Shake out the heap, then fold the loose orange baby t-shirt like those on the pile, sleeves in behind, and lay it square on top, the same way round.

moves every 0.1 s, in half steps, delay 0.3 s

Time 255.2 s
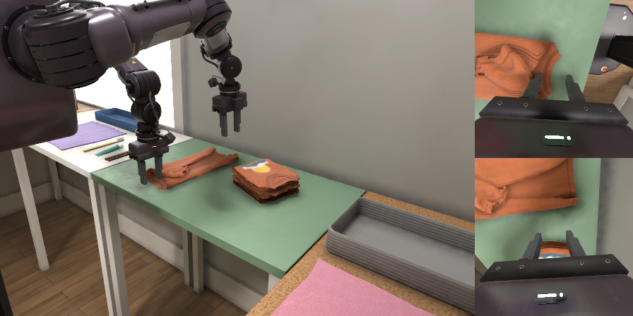C522 R499591521504600506570493571046e484499445 L439621490500600500437500422046e391506521

hold
L499502498
hold
L499502498498502501494
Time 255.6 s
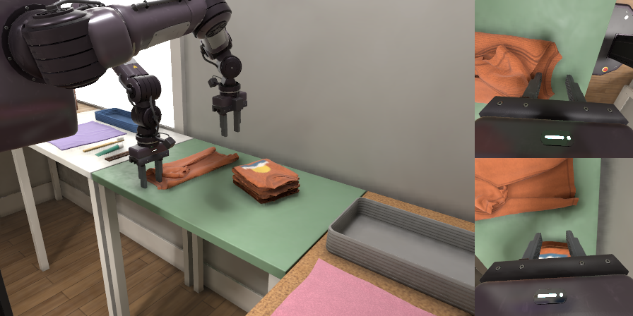C522 R499591521504600506570493571046e484499445 L439623490500600500437500422046e391507521

hold
L499502498500500500500
hold
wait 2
L497502497498500501493
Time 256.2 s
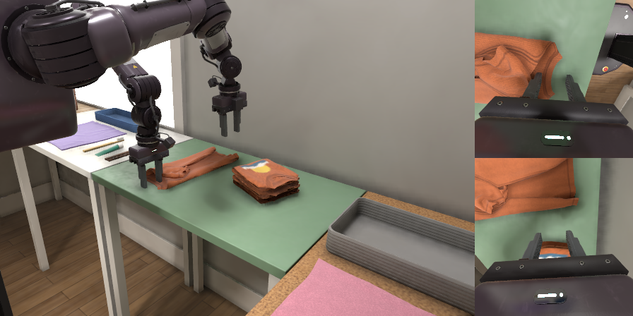C522 R499591521504600506570493571046e484499445 L439623490500600500437500422043e391507521

hold
L497502497498500501494
hold
L497502497500500500493
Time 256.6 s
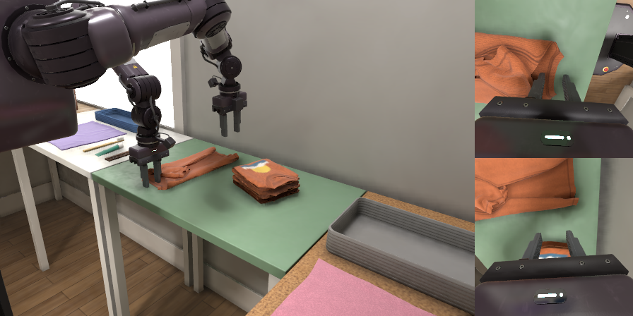C522 R499591521504600506570493571046e484499445 L439623490500600500437500422033e391507522

hold
L497502497499500503492
hold
L497502497500500500500
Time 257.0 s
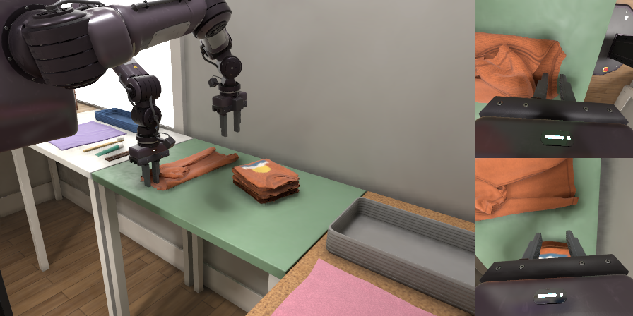C522 R499591521504600506570493571046e484499445 L439623490501600500437501422020e391507522

hold
L497502499500500500495
hold
hold
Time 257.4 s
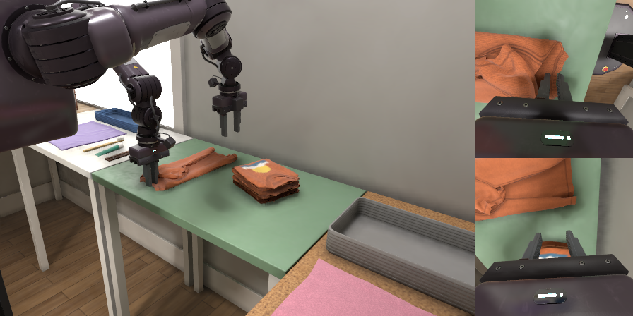C522 R499591521504600506570493571046e484499445 L439623490500600500437500422013e391507521

hold
L497502499498500501495
hold
hold
L499504498
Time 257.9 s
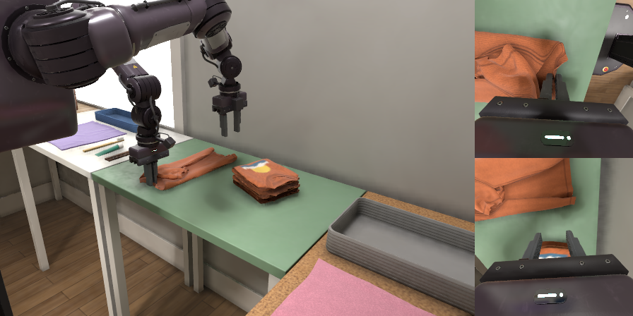C522 R499591521504600506570493571046e484499445 L439623490500600500437500422002e391507522

hold
hold
L497502497
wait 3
L494498494
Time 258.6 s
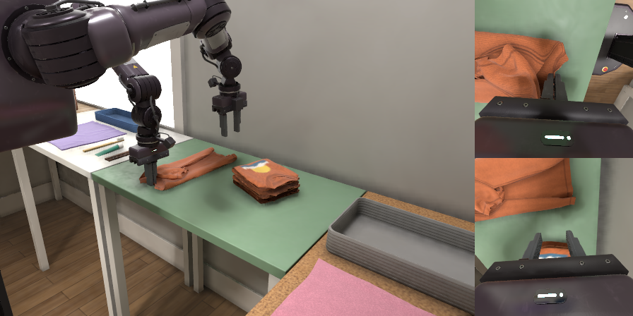C522 R499591521504600506570493571046e484499445 L439623490500600500437500422002e391507522

L489494487
L488494483
L485496482
L482498479
L479498476
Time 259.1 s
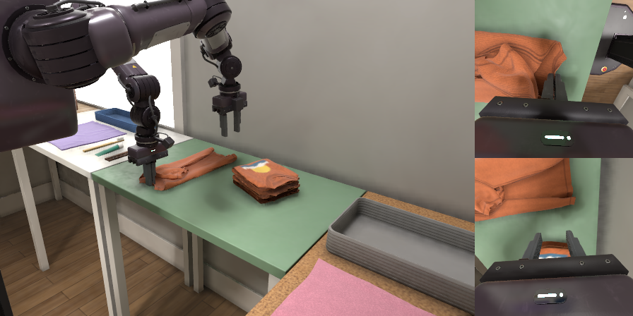C522 R499591521504600506570493571046e484499445 L438623488500600499437500422002e390507522

L479498476
L479498476
L478498474
L478498474e505498496
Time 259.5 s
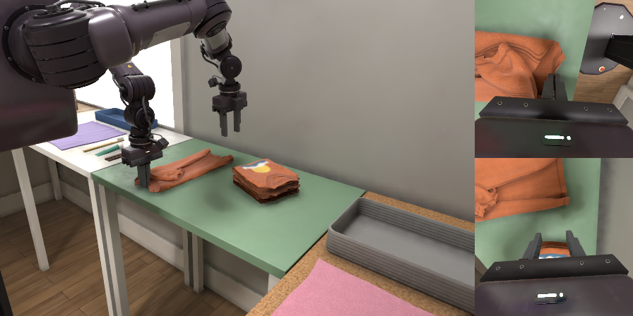C522 R499591521504600506570493571046e484499445 L434622484500600500437500422002e390507522

L478498474
L481498475
L481500475
L481500477
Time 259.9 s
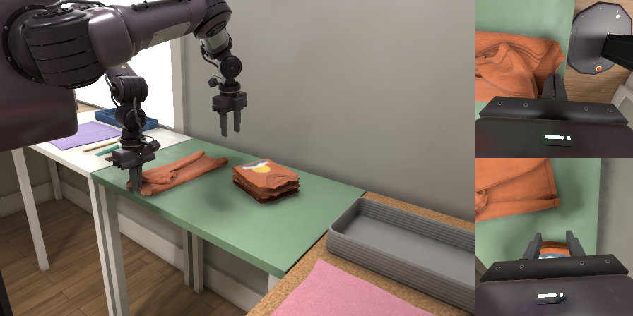C522 R499591521504600506570493571046e484499445 L430622478500600500437500422002e391507522

L485498480
L486498484
L490500491
hold
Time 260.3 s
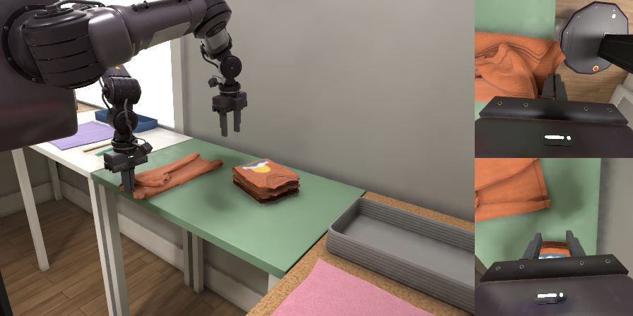C522 R499591521504600506570493571046e484499445 L426622473500600500437500422002e392508521

hold
hold
R499498496500500500504 L497498497502500499522
L496496495
L495496493500500500500
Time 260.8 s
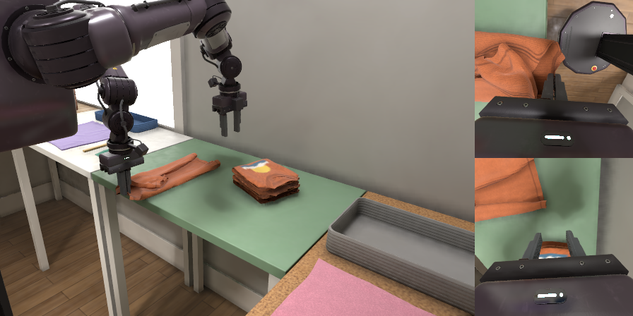C522 R499591521504600506570493571046e484499445 L425622472500600499437500422002e392509521

L493496492
L493496492
L494494494
L496486495
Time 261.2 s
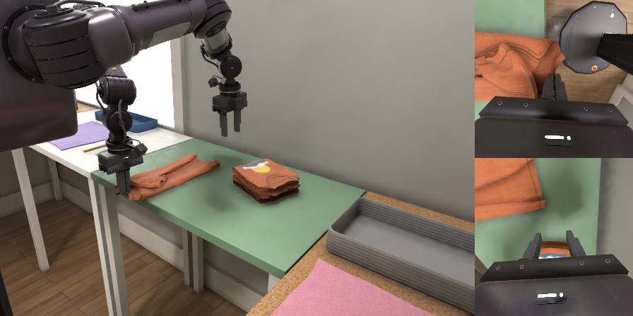C522 R499591521504600505570493571050e484499445 L424622471500600500437500422010e392509521

L497476499500500500526
L499464504
L502454512e481464507
L503448516e479458505
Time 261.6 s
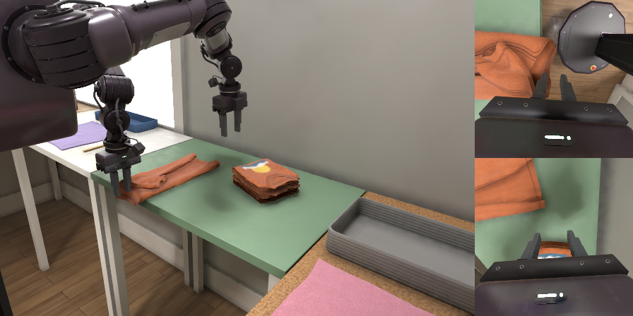C522 R499591521504600505570493571050e484499445 L423620470500600500437500422031e391507521

L507448521
L509458526
L512470534
L515480543499500498500
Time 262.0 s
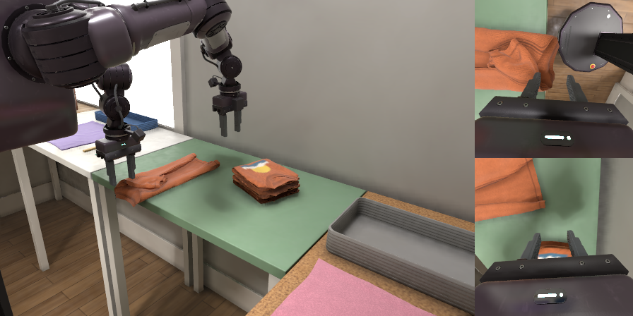C522 R499591521504600506570493571050e484499445 L424609473500600500437500422050e387499523

L520486550
L523488560497500499500
L526490569497500497500e468492511
L531492576499500496500e477490506
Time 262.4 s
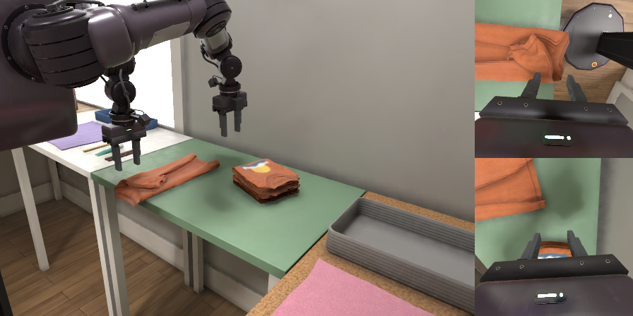C522 R499591521504600506570493571050e484499445 L427604482501600499437500422050e380495525

R497500497 L535492581499500496500
R490506501501498502500 L540490584
R482514504499496504500 L540492585499500496500
R477518508500494506500 L542496585499500496500
